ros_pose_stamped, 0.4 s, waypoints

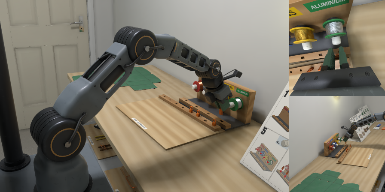R 705 109 894, 52 0 -85, 3 -100 1, 15. Base. Camera -4 -639 1314, 40 84 -37, 90 -43 2
pose: {position: {x: 0.7052, y: 0.1085, z: 0.8944}, orientation: {x: 0.963, y: 0.014, z: 0.270, w: 0.002}}
gripper: {position: 0.0149}
base: {forward: 0.0000, left: 0.0000, turn_left: 0.000}

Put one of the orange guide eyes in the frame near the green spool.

pose: {position: {x: 0.7125, y: 0.1035, z: 0.8845}, orientation: {x: 0.962, y: 0.021, z: 0.271, w: -0.007}}
gripper: {position: 0.0000}
base: {forward: 0.0001, left: 0.0000, turn_left: 0.000}
